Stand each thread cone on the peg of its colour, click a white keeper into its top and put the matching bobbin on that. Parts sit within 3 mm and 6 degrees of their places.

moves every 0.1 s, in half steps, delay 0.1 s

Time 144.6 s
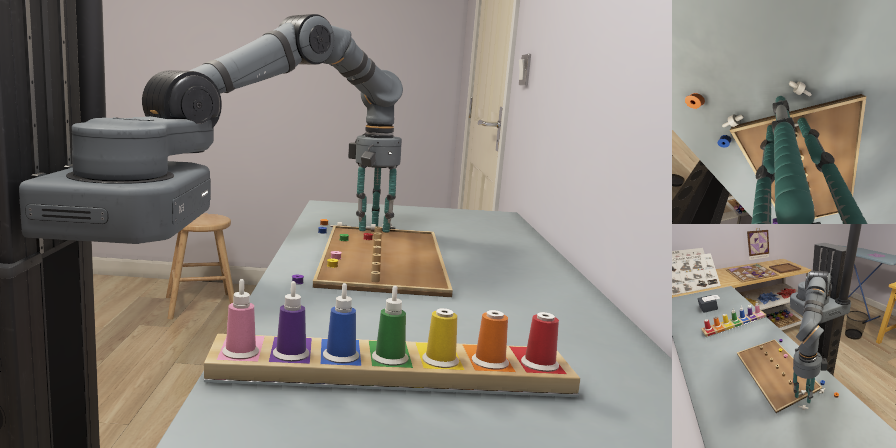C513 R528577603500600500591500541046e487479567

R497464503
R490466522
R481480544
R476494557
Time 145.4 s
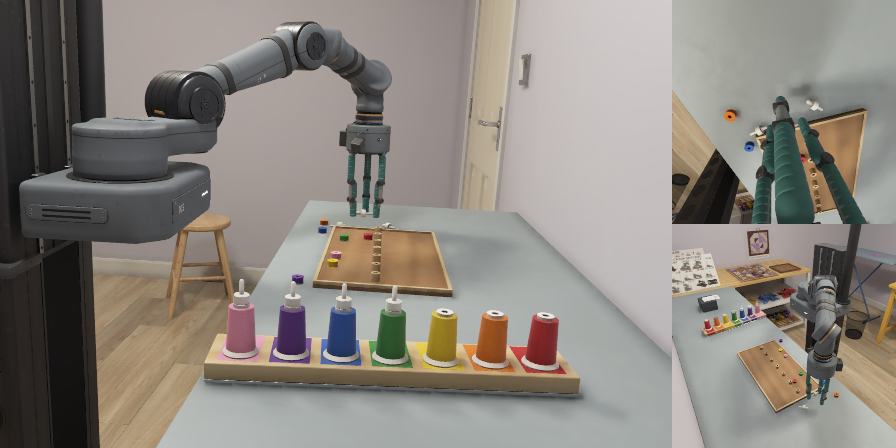C513 R522574616500600499591500542046e484485575

R500528504502500499510
R500516500
hold
hold
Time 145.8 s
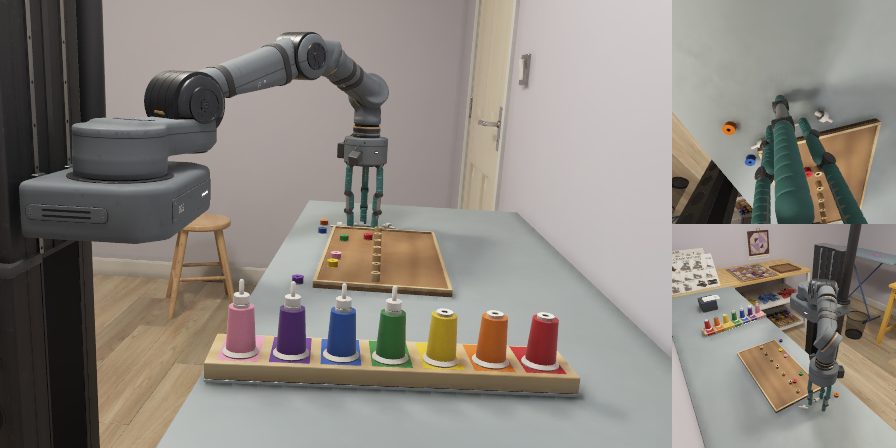C513 R522579617500600500591500541056e484487575

hold
hold
R500478500
R500460500500496500500
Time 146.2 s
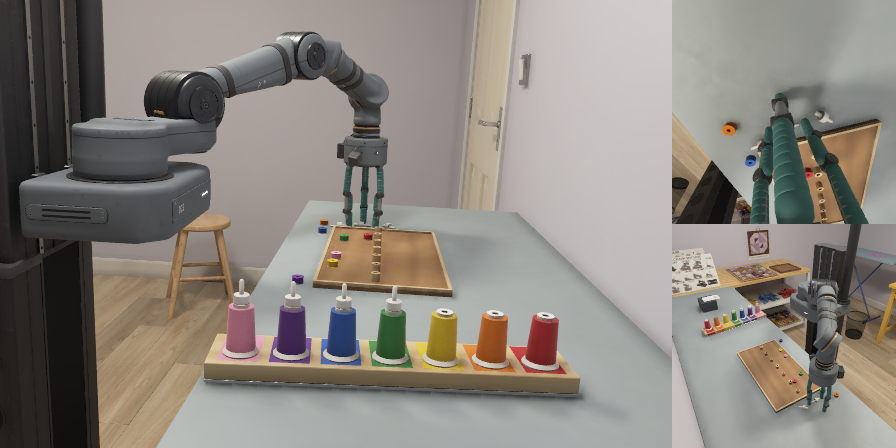C513 R522578617500600500591500541056e484486575

R499458498500484500500
R500468496498472501478
R503474492498466501500
R505478491500466500500
